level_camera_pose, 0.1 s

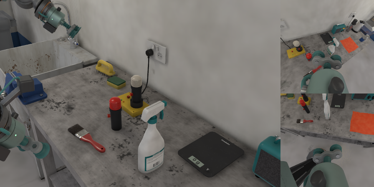R -214 380 426, 29 85 45, 88 -4 -48, 40. L -208 300 887, 79 61 -7, -6 -5 -100, 40. Camera 774, 0 51 86, 100 0 0
R446595356529585545588496452040 L448575472579561493494495400040

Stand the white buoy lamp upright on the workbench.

R447595356
